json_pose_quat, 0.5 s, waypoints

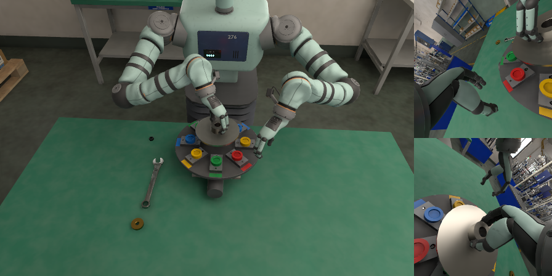R 426 0 168, 0 0 -100, 77 64 0, 34, tips 12 14 105, 18 61 105, 4 61 105. L 522 144 174, 0 0 -100, -79 61 0, 48, tips 13 -9 105, 17 -70 105, 4 -69 105. Base. Camera 1142 18 822, -71 -6 -70, -7 100 -1
{"right": {"position": [0.426, 0.000, 0.168], "rotation": [0.001, 0.422, 0.907, -0.001], "gripper": 0.034, "thumb": [0.012, 0.014, 0.105], "index": [0.018, 0.061, 0.105], "middle": [0.004, 0.061, 0.105]}, "left": {"position": [0.522, 0.144, 0.174], "rotation": [0.001, 0.442, -0.897, -0.001], "gripper": 0.048, "thumb": [0.013, -0.009, 0.105], "index": [0.017, -0.070, 0.105], "middle": [0.004, -0.069, 0.105]}, "base": [0.000, 0.000, 0.000]}

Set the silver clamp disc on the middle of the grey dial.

{"right": {"position": [0.426, 0.001, 0.156], "rotation": [0.000, 0.426, 0.905, 0.002], "gripper": 0.020, "thumb": [0.014, 0.045, 0.095], "index": [0.017, 0.041, 0.099], "middle": [0.004, 0.049, 0.101]}, "left": {"position": [0.522, 0.145, 0.174], "rotation": [-0.001, 0.440, -0.898, -0.002], "gripper": 0.047, "index": [0.018, -0.070, 0.105]}, "base": [0.000, 0.000, -0.001]}
